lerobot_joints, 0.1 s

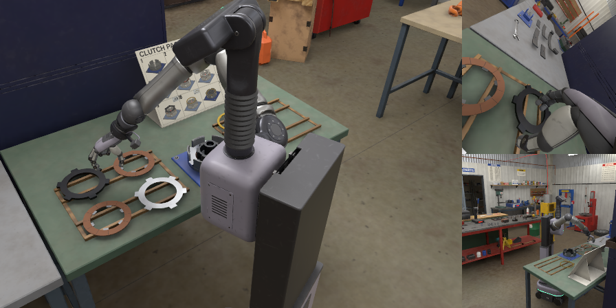R joints 131 24 36 108 -82 -17 32, 507 -4 110, 0 -1 -100, 73 68 0, 57, tips 13 5 104, 20 75 105, 5 74 105, -8 34 55. Torso joints 778. Base. Camera -307 620 928, 41 -67 -62, -84 -54 2
{"j1.pos": 130.8, "j2.pos": 24.3, "j3.pos": 36.3, "j4.pos": 108.0, "j5.pos": -81.6, "j6.pos": -17.3, "j7.pos": 32.2, "grip.pos": 71, "thumb_x.pos": 12.9, "thumb_y.pos": 4.6, "thumb_z.pos": 104.2, "index_x.pos": 19.5, "index_y.pos": 74.8, "index_z.pos": 105.1, "middle_x.pos": 4.9, "middle_y.pos": 74.3, "middle_z.pos": 105.3, "ring_x.pos": -8.2, "ring_y.pos": 33.7, "ring_z.pos": 55.3, "t1.pos": 778.0, "forward.pos": 0.0, "left.pos": 0.0, "turn_left.pos": 0.0}

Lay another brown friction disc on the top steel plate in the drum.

{"j1.pos": 128.1, "j2.pos": 36.1, "j3.pos": 37.2, "j4.pos": 106.8, "j5.pos": -75.7, "j6.pos": -21.4, "j7.pos": 14.8, "grip.pos": 63, "thumb_x.pos": 12.9, "thumb_y.pos": 10.3, "thumb_z.pos": 104.2, "index_x.pos": 19.5, "index_y.pos": 70.9, "index_z.pos": 105.4, "middle_x.pos": 4.9, "middle_y.pos": 70.7, "middle_z.pos": 104.8, "ring_x.pos": -8.2, "ring_y.pos": 33.6, "ring_z.pos": 54.8, "t1.pos": 778.0, "forward.pos": 0.0, "left.pos": 0.0, "turn_left.pos": 0.0}
